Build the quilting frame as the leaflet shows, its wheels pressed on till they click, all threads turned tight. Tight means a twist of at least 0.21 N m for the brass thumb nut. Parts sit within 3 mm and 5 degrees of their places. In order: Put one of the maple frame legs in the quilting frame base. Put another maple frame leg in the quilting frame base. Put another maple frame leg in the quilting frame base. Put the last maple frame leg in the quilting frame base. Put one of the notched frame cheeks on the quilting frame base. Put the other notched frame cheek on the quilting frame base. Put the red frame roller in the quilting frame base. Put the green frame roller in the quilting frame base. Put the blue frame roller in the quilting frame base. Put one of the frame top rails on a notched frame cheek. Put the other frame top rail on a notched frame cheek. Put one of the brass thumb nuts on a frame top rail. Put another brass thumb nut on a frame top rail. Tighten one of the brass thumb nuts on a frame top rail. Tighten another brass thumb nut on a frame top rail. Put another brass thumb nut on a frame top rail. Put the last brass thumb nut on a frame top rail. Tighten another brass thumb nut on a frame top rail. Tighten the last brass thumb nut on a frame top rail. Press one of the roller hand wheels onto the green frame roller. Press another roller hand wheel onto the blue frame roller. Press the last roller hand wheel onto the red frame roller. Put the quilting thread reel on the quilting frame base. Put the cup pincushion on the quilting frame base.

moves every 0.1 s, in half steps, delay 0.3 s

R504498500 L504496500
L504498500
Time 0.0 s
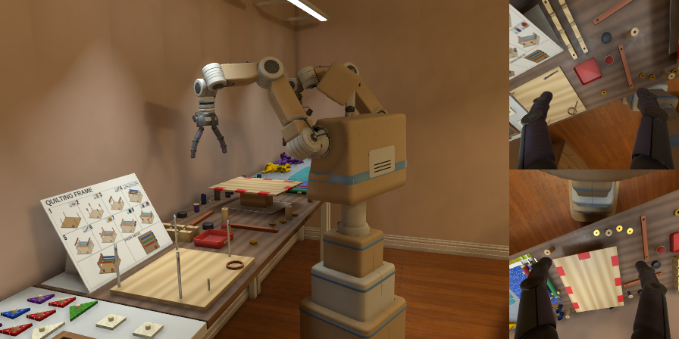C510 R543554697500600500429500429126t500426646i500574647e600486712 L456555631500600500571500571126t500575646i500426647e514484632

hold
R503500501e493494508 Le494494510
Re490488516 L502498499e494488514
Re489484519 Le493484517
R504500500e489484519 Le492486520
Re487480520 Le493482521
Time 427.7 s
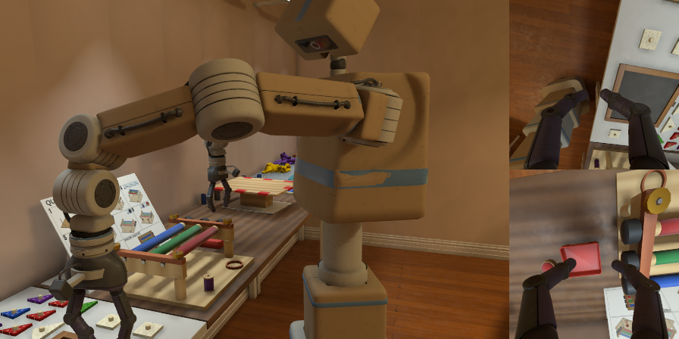C510 R466600606500600499444500417054t500464646i500535646e506507631 L440593390500600500402500518017t500517646i500483647e492504389

R503562612501542502500
R503554598501538502500
R502544581503530501500
R502532559503522501500
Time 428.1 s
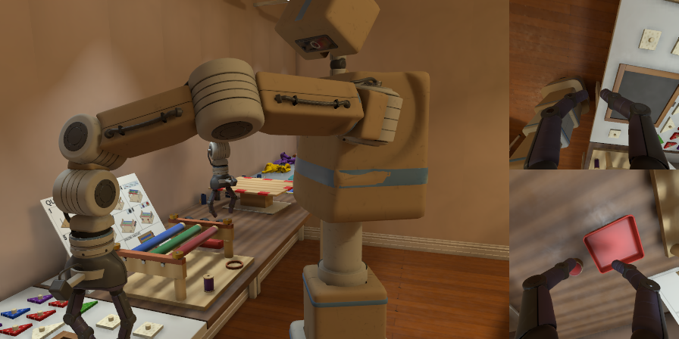C510 R467613630501600499421500439054t500464646i500535646e512513635 L440593390500600500402500518017t500517646i500483647e492504389

R501518535502514504500
R501508515
R502500504503502501500
hold
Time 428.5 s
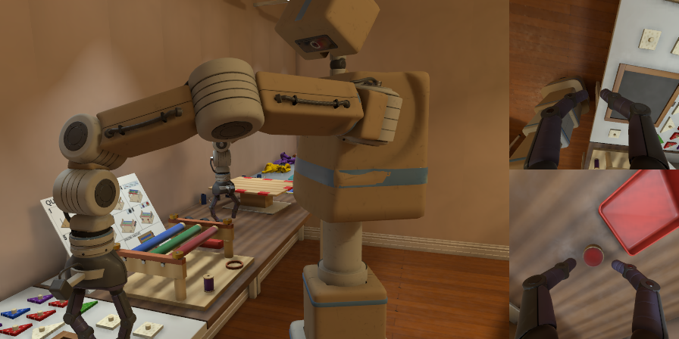C510 R467622646501600499410500456054t500464646i500535646e510519634 L440593390500600500402500518017t500517646i500483647e492504389

R500496496500500500500
hold
hold
R504496498
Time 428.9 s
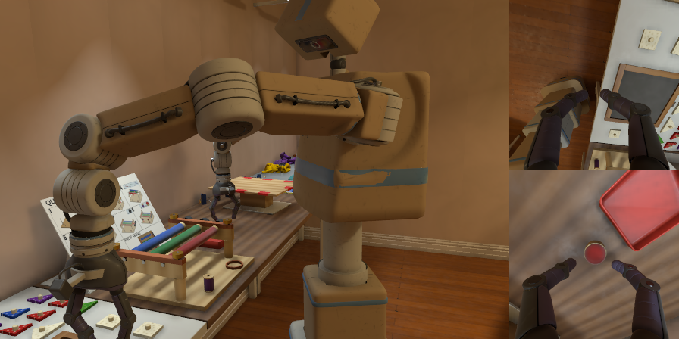C510 R467623648500600500409500458054t500464646i500535646e510520634 L440593390500600500402500518017t500517646i500483647e492504389

hold
R504504498
R503518496
R502528495
R503532496
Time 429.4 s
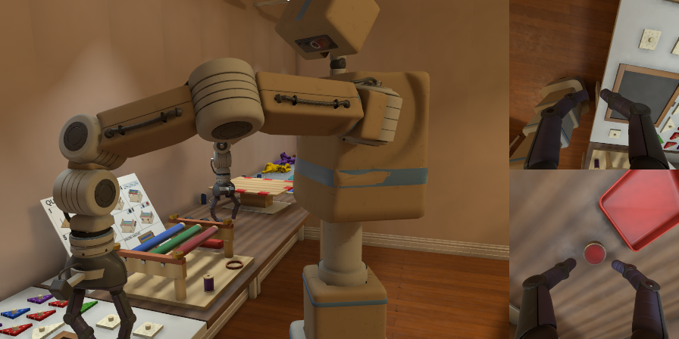C510 R467623647500600500409500458054t500464646i500535646e510520634 L440593390500600500402500518017t500517646i500483647e492504389

R503530496
R503526496
R504516498
hold
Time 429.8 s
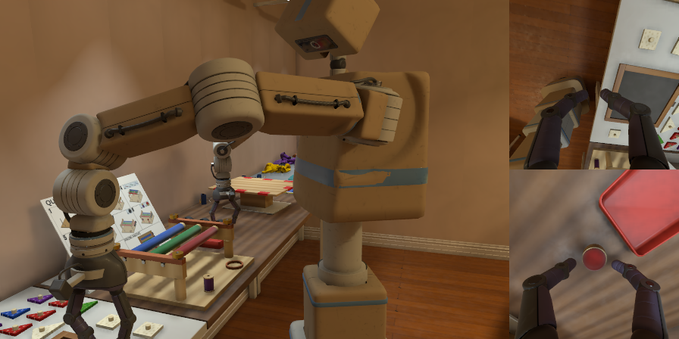C510 R467629647500600500409500458054t500464646i500535646e508523632 L440593390500600500402500518017t500517646i500483647e492504390

hold
hold
hold
R501496497
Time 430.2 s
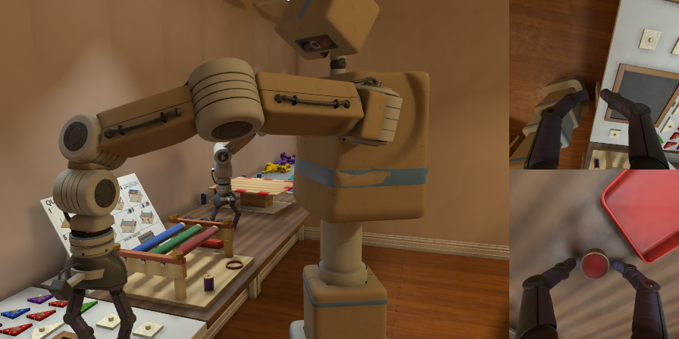C510 R467633647500600500409500458054t500464646i500535646e506526631 L440593390500600500402500518017t500517646i500483647e492504389

R500494496
hold
hold
hold
Rt500505500i500495500
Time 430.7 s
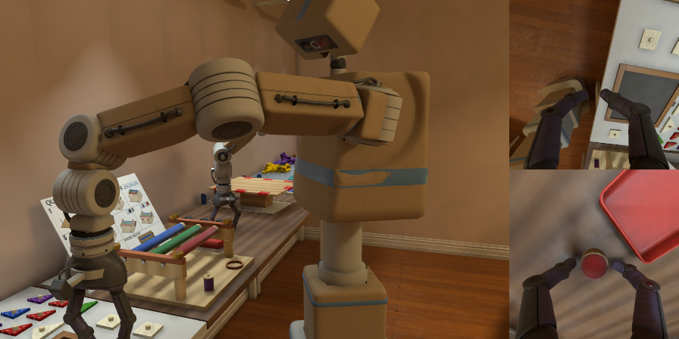C510 R467633646500600500409500458054t500464646i500535646e506526631 L440593390500600500402500518017t500517646i500483647e492504389

hold
Ri500495500
Rt500505500i500495500
Ri500495500
Rt500505500i500495500
R503496496t500501500
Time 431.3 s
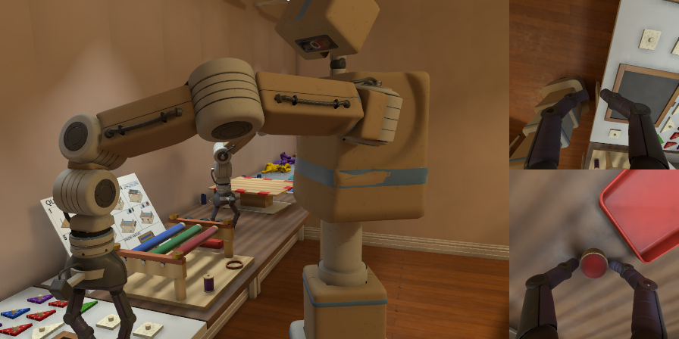C510 R467633647500600500409500458045t500469646i500531647e506526631 L440593390500600500402500518017t500517646i500483647e492504389

Rt500506498i500489497
Rt500511497i500482495
Rt500514496i500481494
Rt500514496i500480494
Rt500514496
hold
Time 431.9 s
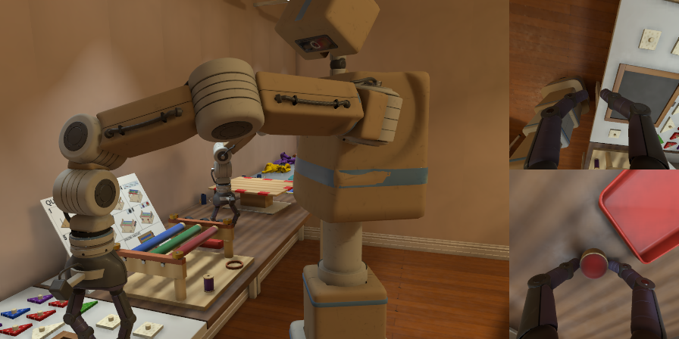C510 R467633646500600500409500458039t500472646i500527646e507526631 L440593390500600500402500518017t500517646i500483647e492504389

hold
R503472496
R505448487502498499500
R508432456500492500500
R514426422500484500500
R517424396500476500500
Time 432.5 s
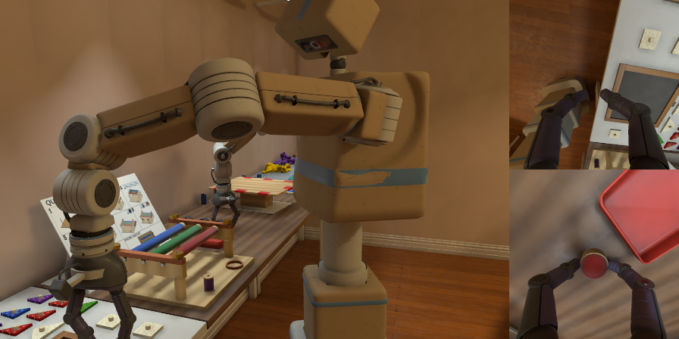C510 R467631646500600500409500458038t500472646i500527646e507525631 L440593390500600500402500518017t500517646i500483647e492504389

R519430384499472498500
R519434378499470498500
R520434375499470498500e478472491
R519436379499472498500
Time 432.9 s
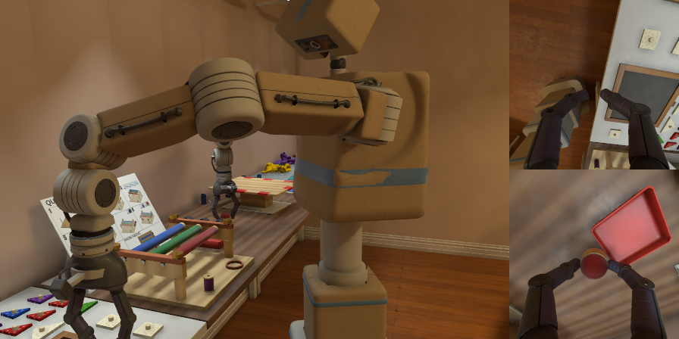C510 R469617633499600501414500448038t500472646i500527646e514517636 L440593390500600500402500518017t500517646i500483647e492504389

R520434377499470498500
R521440374499472498500e439460461
R522448371498472496500e422446440
R523462369498470496500e414448424
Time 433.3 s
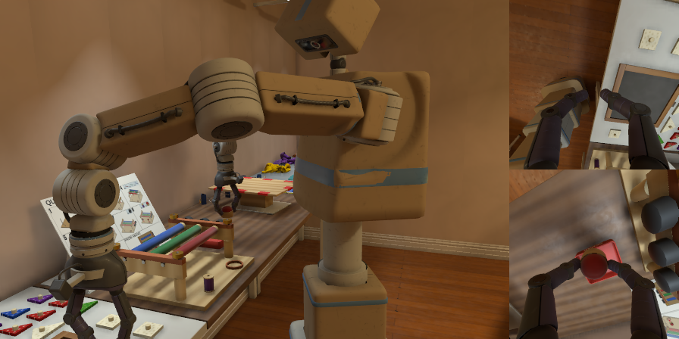C510 R472604608499600501427500432038t500472646i500527646e512512635 L440593390500600500402500518017t500517646i500483647e492504390

R523480364498468496500e408462407
R522506371499470498500
R520528381499472498500
R515570417497482499500
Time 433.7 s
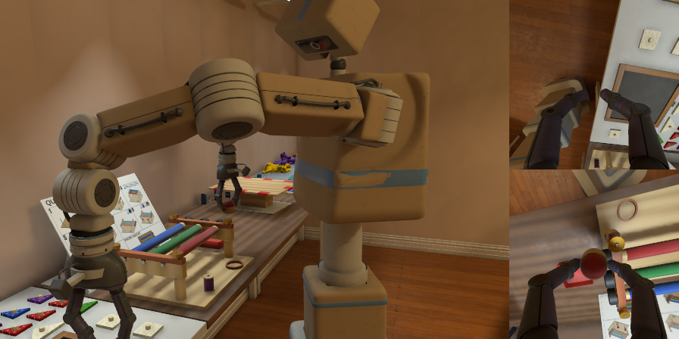C510 R476593582499600501443500418038t500472646i500527646e498502625 L440593390500600500402500518017t500517646i500483647e492504390

R510606453497490499500
R509618478497494499500
R506608486498494501500
R504580489
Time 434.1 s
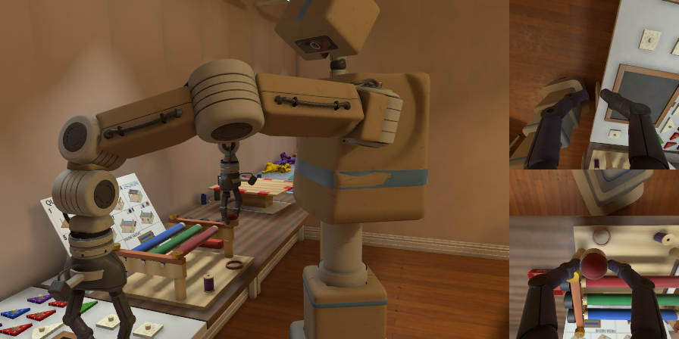C510 R479600559500600501459501409038t500472646i500527646e482505604 L440593390500600500402500518017t500517646i500483647e492504389

R504552494
R504524498
hold
hold
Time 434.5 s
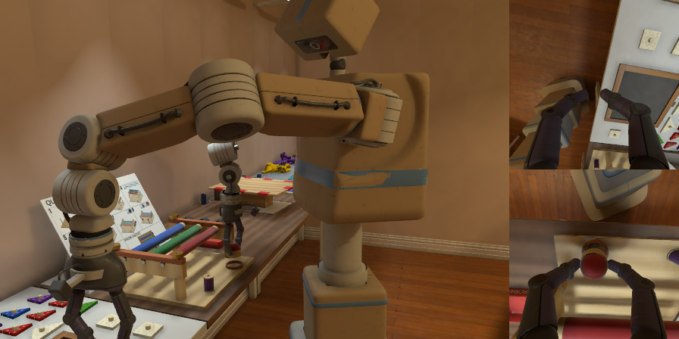C510 R480622554500600501463501407038t500472646i500527646e479522598 L440593390500600500402500518017t500517646i500483647e492504389

hold
hold
R503498501
hold
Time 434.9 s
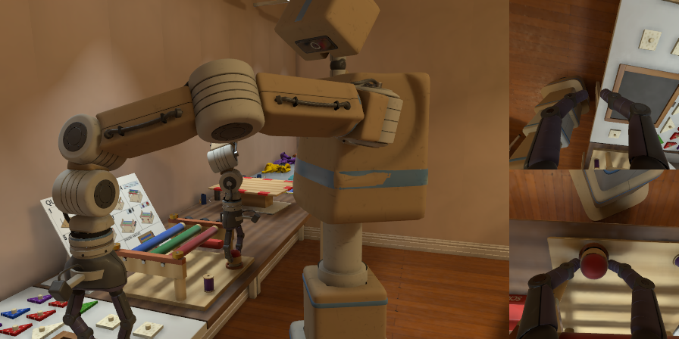C510 R480625554500600501463501407038t500472646i500527646e479524597 L440593390500600500402500518017t500517646i500483647e492504389

R504500503
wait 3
R501502502
R502506504497498499500
R502508504
R504508503
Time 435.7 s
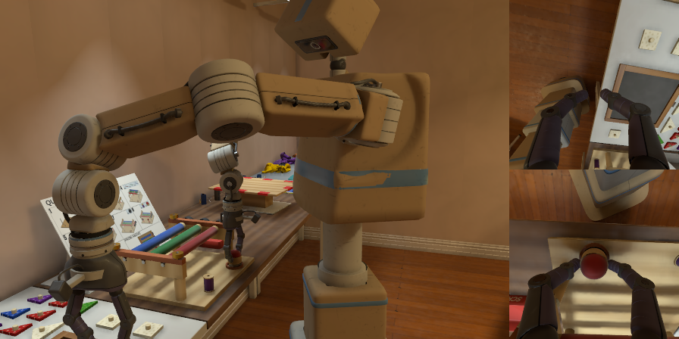C510 R481625554500600501463501407038t500472646i500527646e479525598 L440593390500600500402500518017t500517646i500483647e492504389

R503510501
R503508501
R503504501
hold
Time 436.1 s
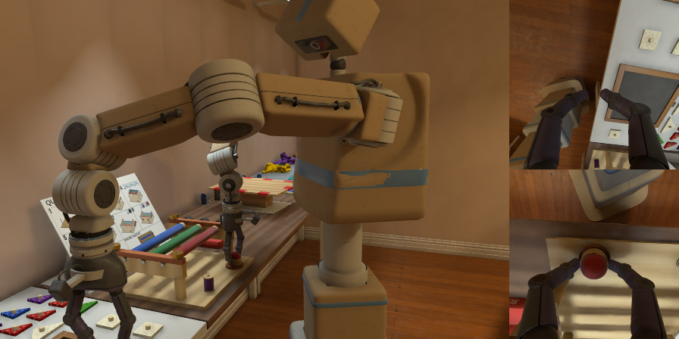C510 R480627554501600499463500407038t500472646i500527646e480526599 L440593390500600500402500518017t500517646i500483647e492504389

hold
hold
Rt500507499i500490498
Rt500501500i500499500
Rt500498500i500502500
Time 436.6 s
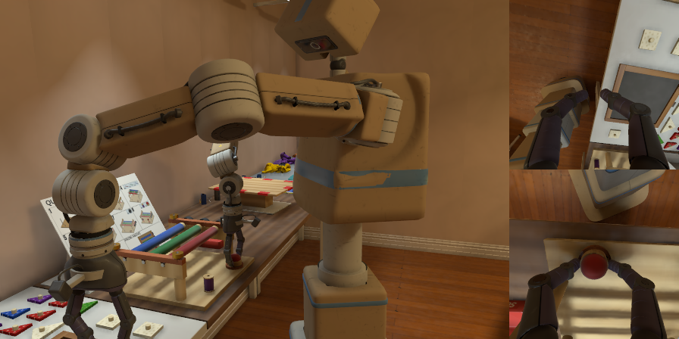C510 R481629554501600499463500407039t500472646i500527647e480527598 L440593390500600500402500518017t500517646i500483647e492504389

Rt500496500i500504500
Rt500494500i500506500
Ri500506500
R501498502i500504500
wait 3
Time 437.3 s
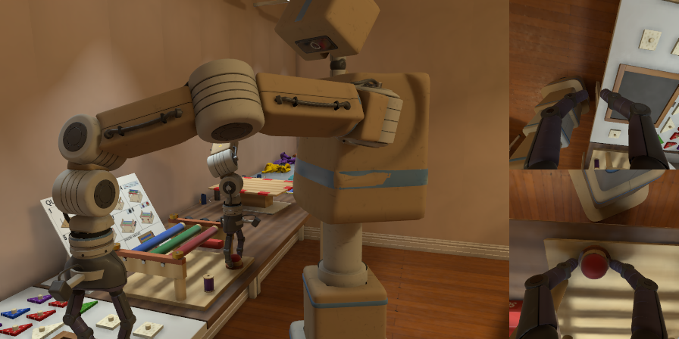C510 R481629554501600499463500407050t500466646i500533647e480527598 L440593390500600500402500518017t500517646i500483647e492504389

R503478501
R503456501
R501430502
R503410501
R503392501e498422505
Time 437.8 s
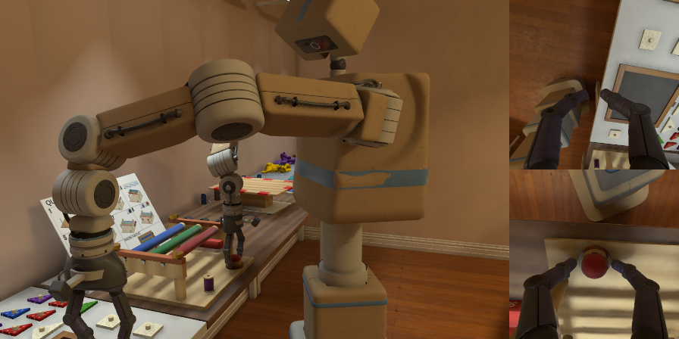C510 R481628554501600499463500407053t500465646i500535647e480526599 L440593390500600500402500518017t500517646i500483647e492504389

R503386501e504414505
R503388501502500499500e509412505
R503394501e515404499
R503412501e517418498
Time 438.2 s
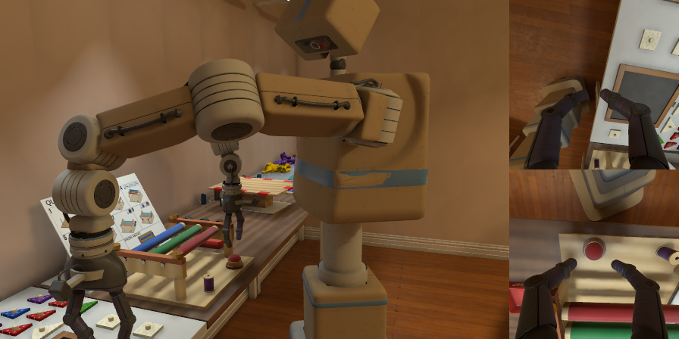C510 R481610554500600499463499407053t500465646i500535647e480514601 L440593390500600500402500518017t500517646i500483647e492504389

R503438501
R503464501500500500500
R503486501
hold
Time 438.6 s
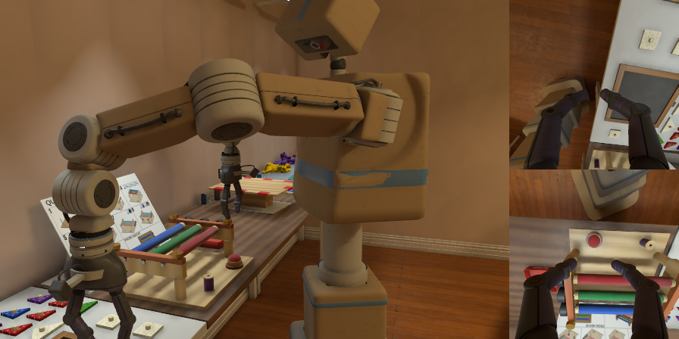C510 R481589554500600500463500407053t500465646i500535647e483495602 L440593390500600500402500518017t500517646i500483647e492504389

hold
hold
hold
hold
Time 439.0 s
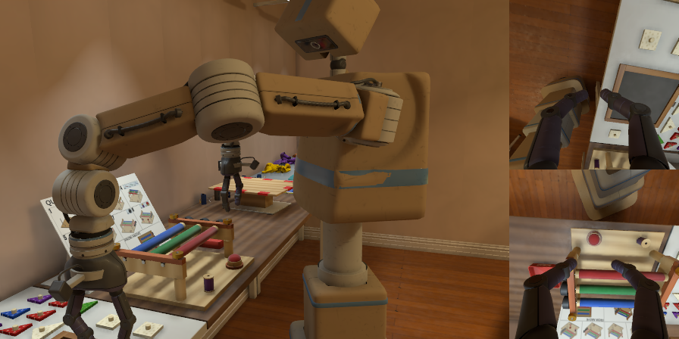C510 R481585554500600500463500407053t500465646i500535647e484492603 L440593390500600500402500518017t500517646i500483647e492504389

hold
hold
hold
hold
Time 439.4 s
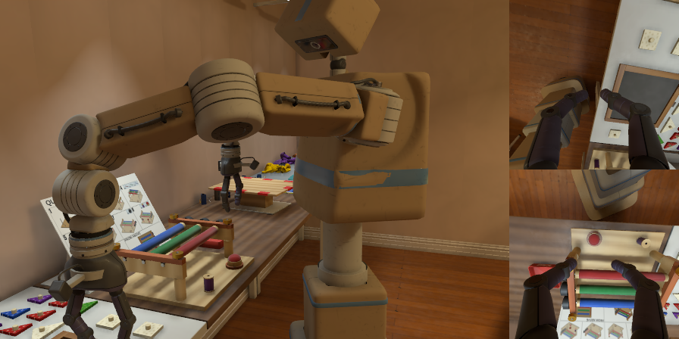C510 R481585554500600500463500407053t500465646i500535647e484492603 L440593390500600500402500518017t500517646i500483647e492504389

hold
hold
hold
hold
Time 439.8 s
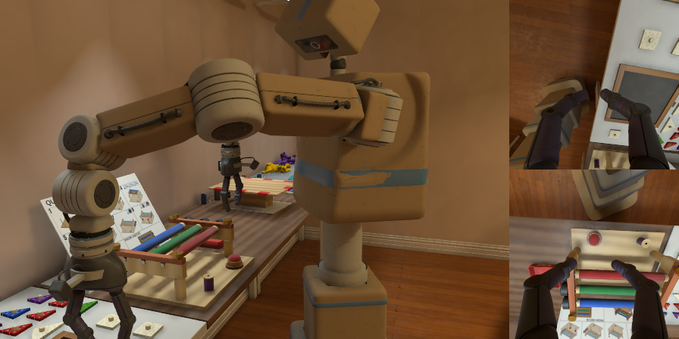C510 R481585554500600500463500407053t500465646i500535647e484492603 L440593390500600500402500518017t500517646i500483647e492504389

done
